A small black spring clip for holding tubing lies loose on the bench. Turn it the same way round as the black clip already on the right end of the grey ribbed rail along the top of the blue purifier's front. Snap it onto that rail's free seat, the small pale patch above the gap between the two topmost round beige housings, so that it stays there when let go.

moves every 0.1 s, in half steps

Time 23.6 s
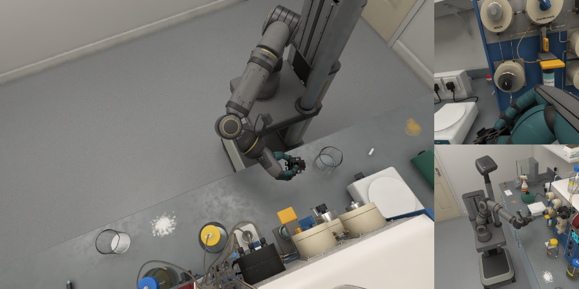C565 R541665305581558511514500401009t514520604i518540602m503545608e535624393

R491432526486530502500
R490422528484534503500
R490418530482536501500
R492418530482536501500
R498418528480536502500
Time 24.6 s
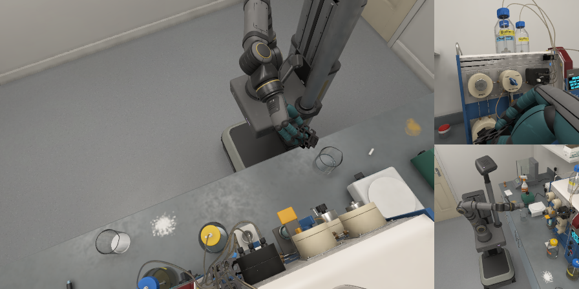C565 R541631312569554452461471412010t514520605i517540602m502545608e523622436

R517456459478534490500
R513462448477532486500
R507466441477532486500t496526491i500499500
R505468440476532484500
R500468439478534484500
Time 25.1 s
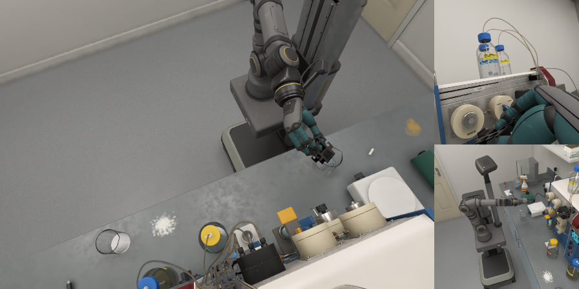C565 R544622300558537427438462431010t514520605i517541602m502545608e525620430

R496468440478534484500
R493466442480534483500
R493464442478534484500
R491464442480534483500
R491466444480532483500
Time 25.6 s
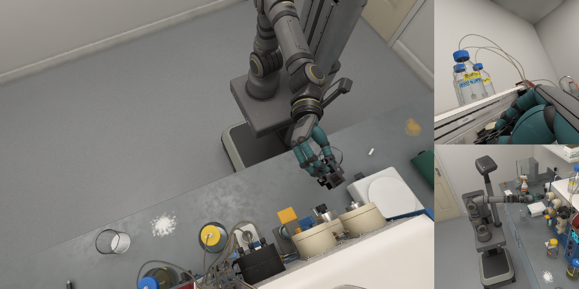C565 R542614285539518410418462457010t513520605i517540602m502545608e530619416

R490470455483528486500
R492476467488522489500
R492486481
R496492493497506497500
hold
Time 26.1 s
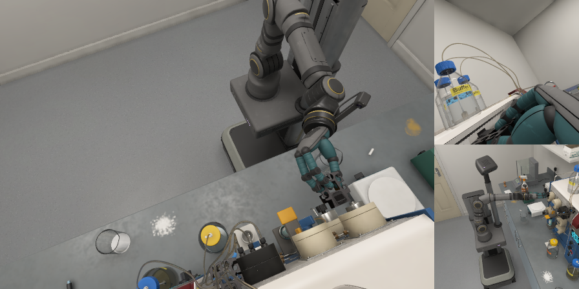C565 R541609278526508404410466473010t513520605i517540602m502545608e536620407

Rt495526491i501500500
hold
R498500499
R504500480498500501500
R512498459496500501500
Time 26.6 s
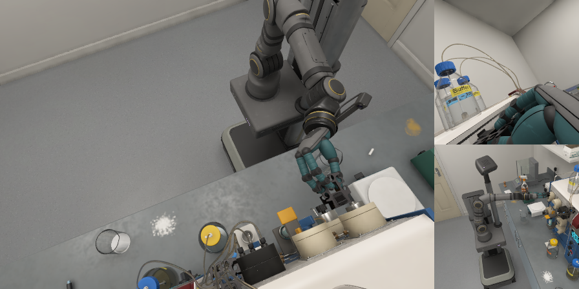C565 R541609277526507404410466473010t513520605i518541602m502545608e536620406

R518498449
R517498453496500501500
R513498467
R508498477
R503498489
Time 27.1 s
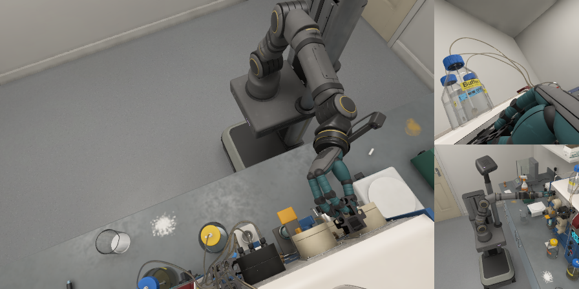C565 R545609267526505404410464474010t513520605i518541602m502545608e541623396

hold
hold
hold
hold
R501498496497502497500
R503498491496502493500
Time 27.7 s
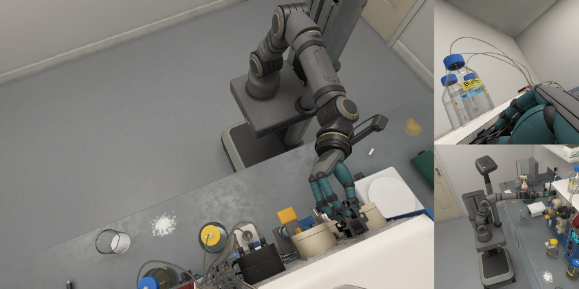C565 R546609266525504403410465475010t513520605i518541602m502545608e542624395

R505498488
R501498491
R499494496
hold
R499500498
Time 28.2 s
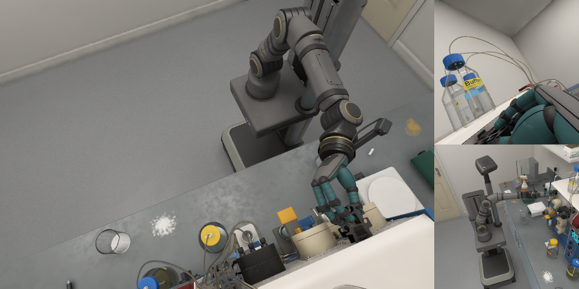C565 R546609264525503403409467475010t512520605i518541602m502545608e543625392

R499502498
Rt498526491i499499500
R499498498
R501498496
R501500491
R505500488
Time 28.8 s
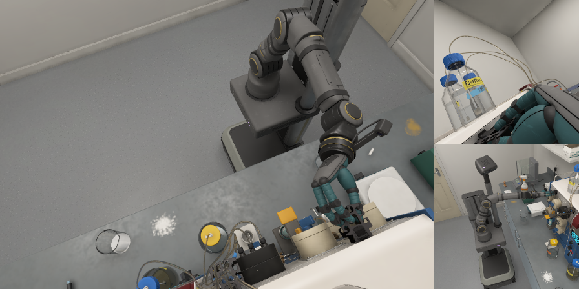C565 R546609264525503403409467476010t512520605i517540603m502545608e543625392

R505502484
R508502479
R509504474
R512504471t503528490i500493496m503484492
R512504469
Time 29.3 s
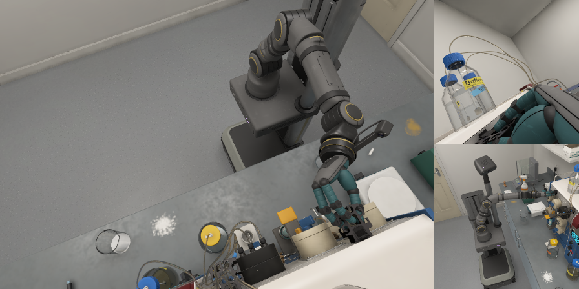C565 R547609263525503403409467476008t512520604i517537601m501545607e544626390

R512506469
Ri500499499
hold
hold
R506506477499502504500
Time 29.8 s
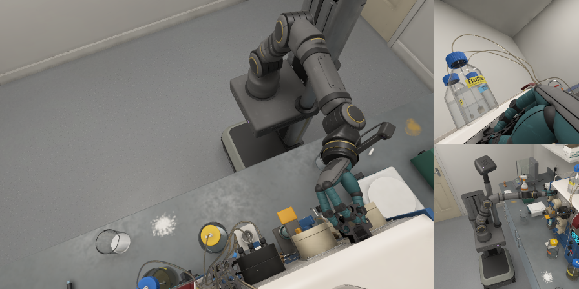C565 R548609262526502403409466475005t513523603i517534598m500546609e544626389

R505506475500502506500
R506506471502502499500
R507506469504500493500
R508508466
R510508465500500500500
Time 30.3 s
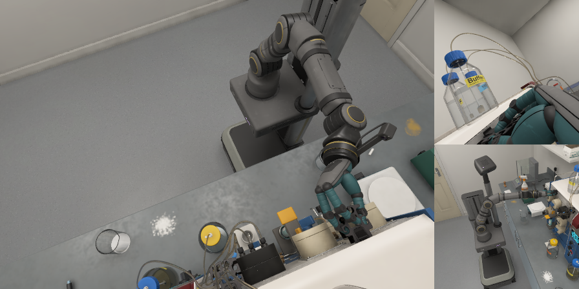C565 R547609261526503403409468475005t513522604i517533597m501545608e544627388

hold
Ri500502502m504483491
hold
hold
R504504486
R499502502
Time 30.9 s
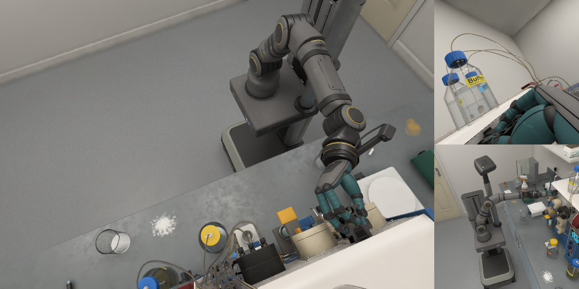C565 R547609261526502403409467475005t514521604i517533597m502545608e544627388

R496500507
R492498509
R492496509
hold
hold
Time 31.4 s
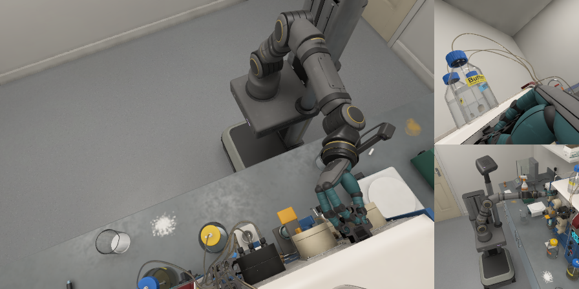C565 R548609262526503404409467475005t515523604i517534598m502547609e543625391

Rt500523491i500500501m503481489
hold
hold
R493496504
R494496502
hold
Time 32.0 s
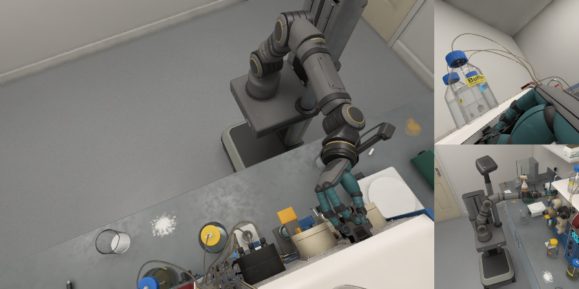C565 R548609262526502403409467475005t515523604i517534598m502546609e543626390

hold
hold
Ri501512506
Ri500511505
Ri499512506
Ri499513506
Rt500523492i498512506
hold
Ri499512506
Ri501512506
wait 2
Rt498487501i501501499m499508501
Rt497479501i501502500m500507500
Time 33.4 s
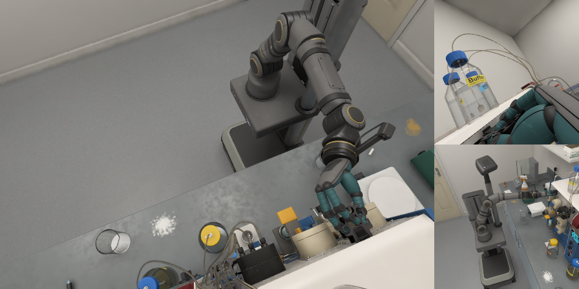C565 R548609262526502403409467475009t514520604i517536598m501548609e543626390

Rt497481500i501503500m501507500
Rt497484500i500500499m503507500
Rt498490499i499499499m503507499
Rt498492499i499498499m502507499
Rt499499500m500508500
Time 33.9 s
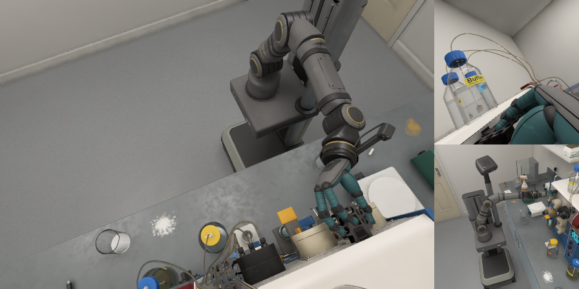C565 R547609262525503403409467475035t511499604i517536598m504557608e543626390

Rt500504501i500498500m497511501
Rt501506501i500497499m494514502
Rm493514501
Rt501501500i500499500m499509499
Ri500501500m503505498
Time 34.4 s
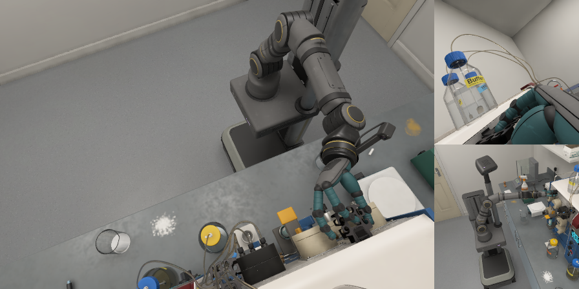C565 R547609262525503403409467475037t511504605i517534597m498574609e543626390

Rm504501498
Rm503499499
R498494501
R499488502
R497484505m500499499
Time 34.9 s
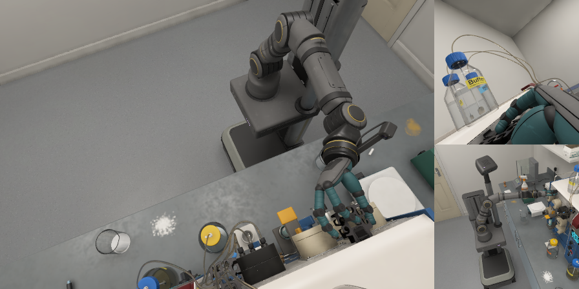C565 R547608262525503403409467475038t512503605i517535597m502574608e543626390

R498484507t499499499m501500498
R497488505t499498499
Rm501501499
hold
hold
R495498510t502503500i501532508
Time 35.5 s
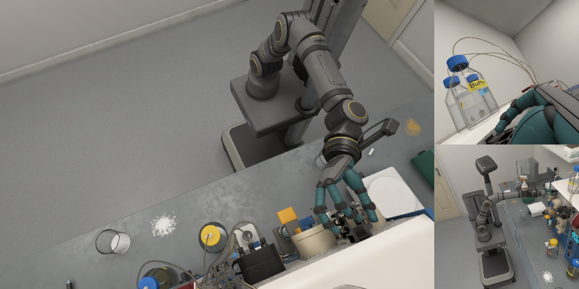C565 R547606262525503403409467475040t511502604i517535597m503574606e543626390

R490496522t502500500i501542508m500504499
R483496539
R477496555m500503500
R469494570
R466494580i500502500
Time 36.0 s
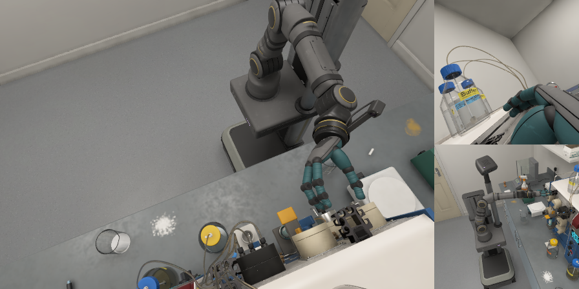C565 R543606273525502403409467475062t513502604i518576605m503577605e539622400

R467494577
R470496568
R479496546
R486498529
hold
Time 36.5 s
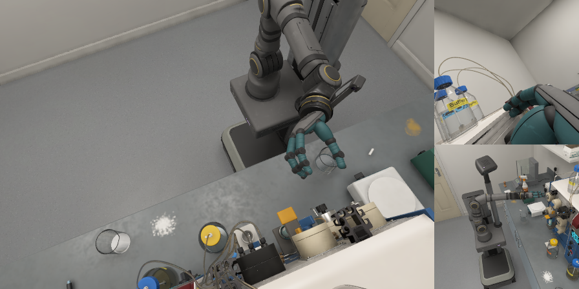C565 R539605285525502403409467475063t513502604i518577605m503577606e533619413

R495500506
hold
R496498501
hold
hold
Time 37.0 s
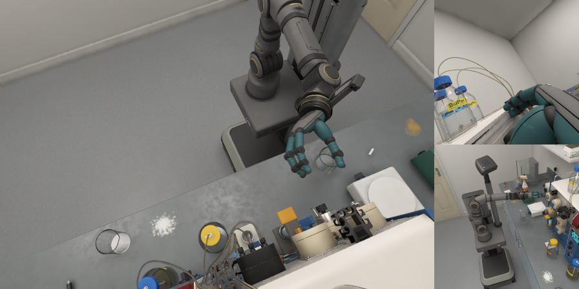C565 R539605285525503403409467475063t513502604i518577605m503577606e533619413

hold
hold
hold
hold
hold
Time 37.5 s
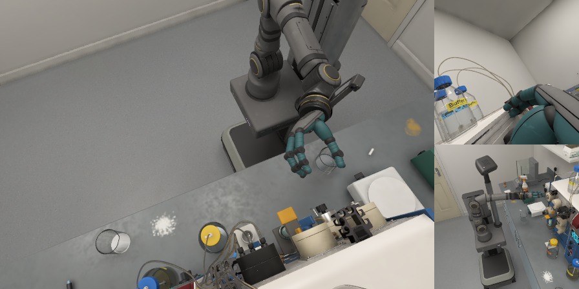C565 R539605285525503403409467475063t513502604i518577605m503577606e533619413

done
